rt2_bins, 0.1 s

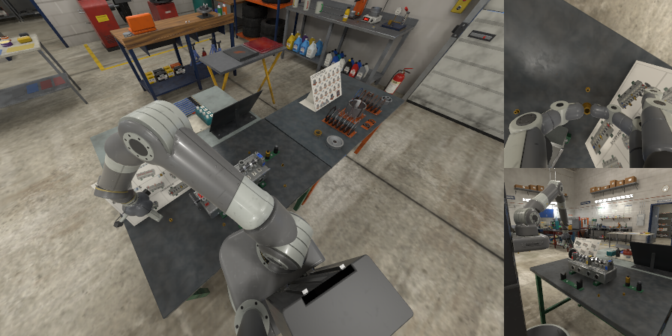R 463 425 178, 1 1 -100, 79 62 1, 9, tips 0 -19 157, 30 105 172, 0 13 160, -30 101 174. Base. Head -26 55. Camera 6 125 959, 52 -25 -82, -44 -90 0

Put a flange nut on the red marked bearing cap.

0 126 107 138 128 129 119 255 128 128 128 128 128 128 128 128 128 128 128 128 128 128 128 128 128
